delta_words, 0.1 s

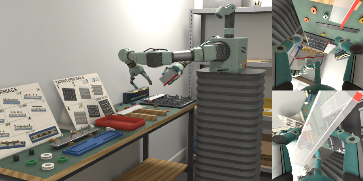R 240 336 2612, -64 60 -49, 72 69 -10, 87, tips 0 -56 147, 42 25 147, -41 26 147. L 51 320 2327, 49 78 39, -84 54 -4, 105, tips 0 61 147, 53 -30 147, -53 -30 147. Base. Camera 505, 0 16 99, 100 0 0

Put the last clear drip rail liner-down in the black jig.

R right 6 down 17 away 13 tipaway 5 cw 9 tipright 15 close 15t500505500i498498500m503497500 L left 32 down 27 near 46 tipnear 5 cw 13 tipleft 12 open 1t500500500i500500500m500499500 B500500500
